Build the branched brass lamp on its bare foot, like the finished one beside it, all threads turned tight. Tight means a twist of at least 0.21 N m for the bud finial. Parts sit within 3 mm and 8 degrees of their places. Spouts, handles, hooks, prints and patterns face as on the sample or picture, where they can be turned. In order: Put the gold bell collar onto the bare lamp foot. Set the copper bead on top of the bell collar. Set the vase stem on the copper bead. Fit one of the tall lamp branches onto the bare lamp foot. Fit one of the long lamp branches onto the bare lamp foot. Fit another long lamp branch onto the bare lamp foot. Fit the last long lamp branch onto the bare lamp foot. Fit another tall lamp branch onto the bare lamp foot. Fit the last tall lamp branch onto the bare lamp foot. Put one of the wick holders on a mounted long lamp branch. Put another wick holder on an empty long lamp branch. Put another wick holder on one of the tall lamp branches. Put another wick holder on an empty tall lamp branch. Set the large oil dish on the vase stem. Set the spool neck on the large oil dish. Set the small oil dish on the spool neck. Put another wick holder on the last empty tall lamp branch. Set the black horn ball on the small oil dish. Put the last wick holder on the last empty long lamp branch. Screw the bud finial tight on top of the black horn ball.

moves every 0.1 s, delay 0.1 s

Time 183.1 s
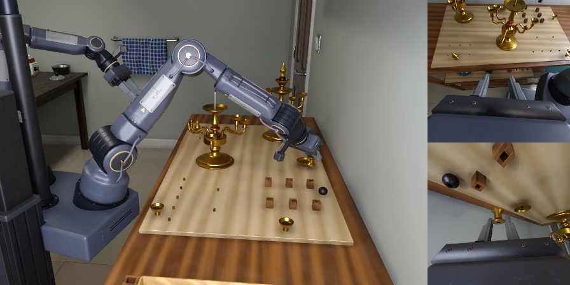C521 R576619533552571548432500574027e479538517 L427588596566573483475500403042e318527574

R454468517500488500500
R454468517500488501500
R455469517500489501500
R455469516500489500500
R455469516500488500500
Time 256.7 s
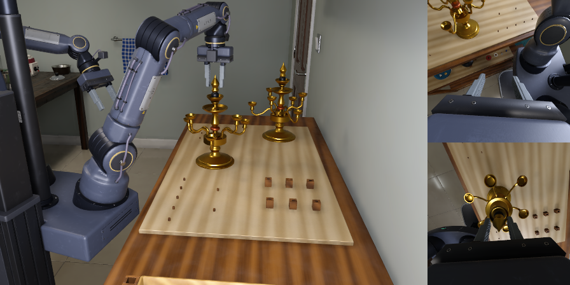C521 R498571566499600500598501481037e462525499 L408590568548582468444500417060e309523558

R499499498500445499500
R499498499500445500500
R499499499500445500500
R499500499500444500500
R499499499500445500500
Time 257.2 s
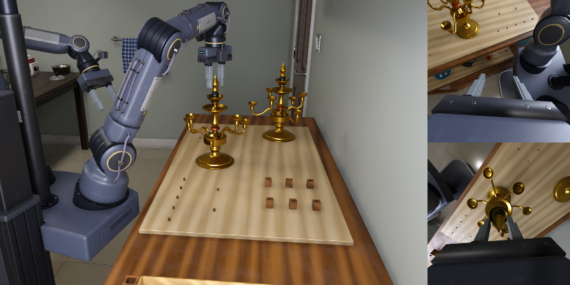C521 R498571566500600499567500574037e463526498 L408590568548582468444500417060e309523558

R499499499500445500500
R499499499500445500500e504503498
R499499499500449500500
R499499499500469500500
R499499500500488500500
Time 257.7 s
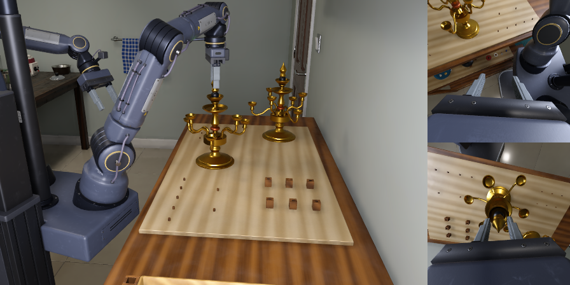C521 R498571566500600500473501596037e464527497 L408590568548582468444500417060e309523558

hold
R499499499501500500463
hold
hold
hold
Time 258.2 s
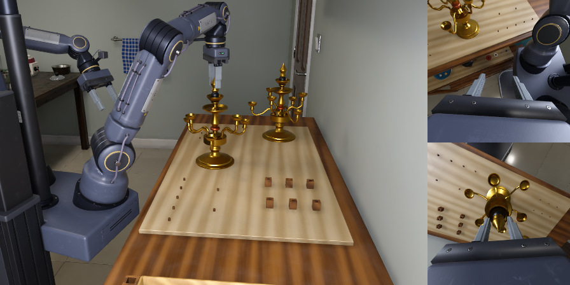C521 R498571566500600500463500593037e464526497 L408590568548582468444500417060e309523558

hold
hold
R499500499500504500500
R499500499500523500500
R499500499500543500500
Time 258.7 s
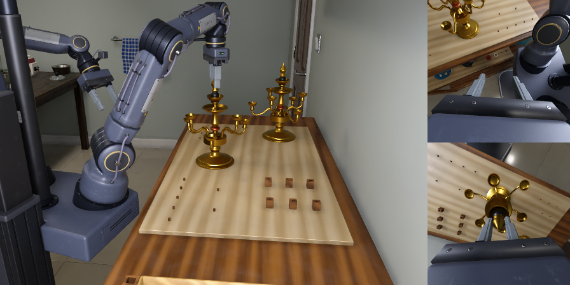C521 R498571566500600500466500594027e464526497 L408590568548582468444500417060e309523558

R499500499500553500500
R499500499500556500500
R499500499500555500500
R499500499500555500500
R499500499500556500500
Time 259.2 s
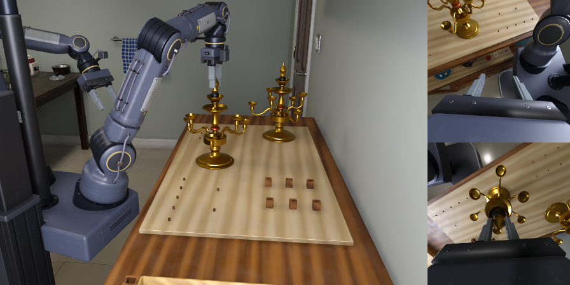C521 R498571566500600500554500584027e463526498 L408590568548582468444500417060e309523558

R499500499500555500500
R499500499500555500500
R499500499500555500500
R498500499500554500500
R498500499500556500500
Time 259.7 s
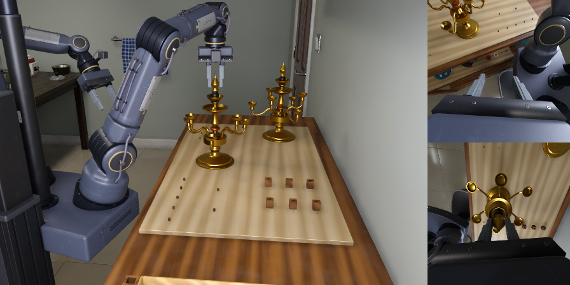C521 R498571566500600500600500498027e462525498 L408590568548582468444500417060e309523558

R498500499501555500500
R498500499501555500500
R498500499500555501500
R498500499500555501500
R498500499501555501500
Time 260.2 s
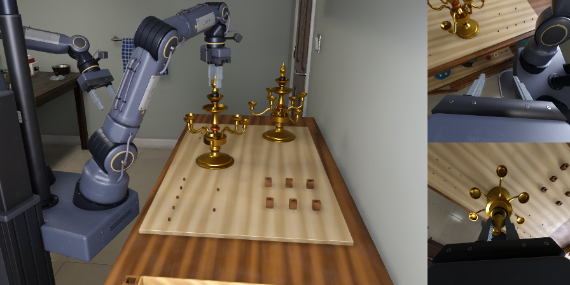C521 R498571566500600500549500413027e461525499 L408590568548582468444500417060e309523558

R498500499501554500500e502501499
R498500500500555500500
R498500500500556500500
R498500500501556500500
R498500500501555500500
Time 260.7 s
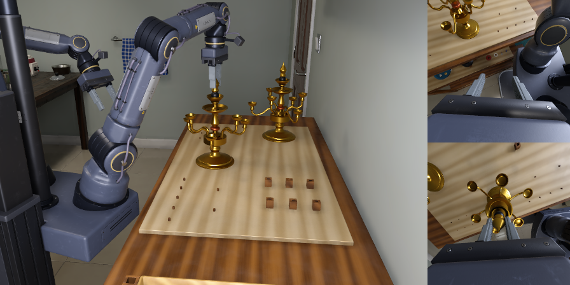C521 R498571566500600500451500413027e461525499 L408590568548582468444500417060e309523558

R498500500501555500500
R499500500500555500500
R499500500500555500500
R499500500501551500500
R499500500501532500500
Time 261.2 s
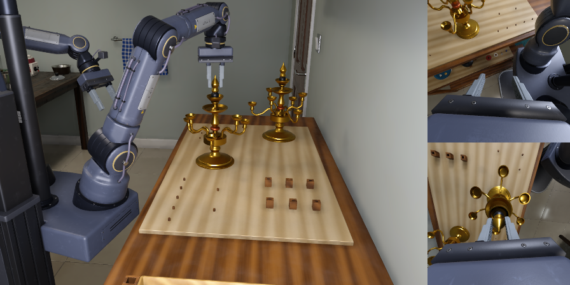C521 R498571566500600500400500498027e460525499 L408590568548582468444500417060e309523558

R499499500500512500500
R499499500500502500500
hold
R499499500500500500510
hold
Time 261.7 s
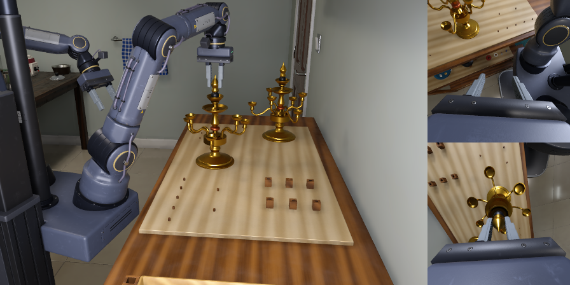C521 R498571566500600500404500527027e460524499 L408590568548582468444500417060e309523558

hold
hold
R499499499501495500500
R499499498501476500500
R499499498500456499500
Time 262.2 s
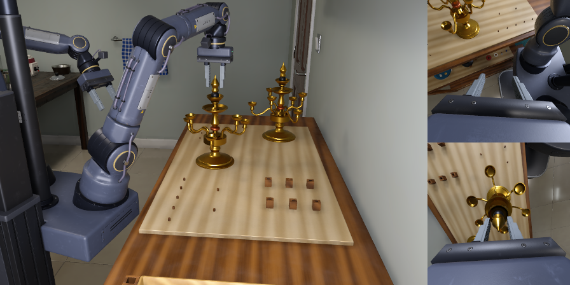C521 R498571567500600500402500520037e460524499 L408590568548582468444500417060e309523558

R499500499500448499500
R499500499500445500500
R499499499500445500500
R499499499500446500500
R499499499500445500500
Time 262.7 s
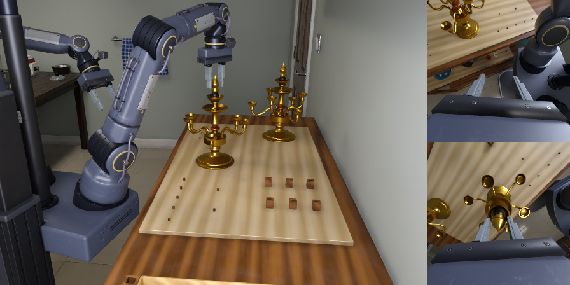C521 R498571566500600501429500430037e460524499 L408590568548582468444500417060e309523558

R499499499500444500500
R499499499500445500500
R499499499500445500500
R499499499500445499500e505502499
R499499499500446499500
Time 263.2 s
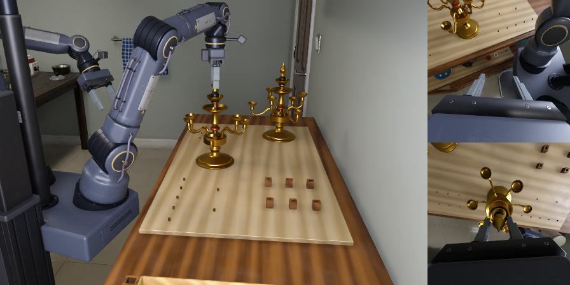C521 R498571566499600500524500403037e461525499 L408590568548582468444500417060e309523558

R499500499500445500500
R499500500500444500500
R499499500500445500500
R499499499500444500500
R499499499500446500500
